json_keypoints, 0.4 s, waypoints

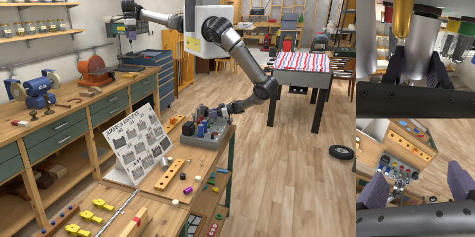R 415 -170 627, 0 0 -100, 0 -100 0, 94. L -23 50 140, 84 -49 -26, 50 86 0, 36. Base. Camera 735 1448 808, -32 -86 -41, -93 36 -2
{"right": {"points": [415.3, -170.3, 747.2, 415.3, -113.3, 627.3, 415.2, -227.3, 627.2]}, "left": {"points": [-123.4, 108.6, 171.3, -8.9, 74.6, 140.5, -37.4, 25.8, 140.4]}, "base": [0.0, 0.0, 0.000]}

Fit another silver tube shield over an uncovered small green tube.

{"right": {"points": [415.4, -170.4, 746.7, 415.3, -113.4, 626.7, 415.3, -227.4, 626.7]}, "left": {"points": [-123.4, 108.6, 163.2, -11.4, 70.3, 132.5, -34.9, 30.1, 132.4]}, "base": [0.6, -0.3, 0.000]}
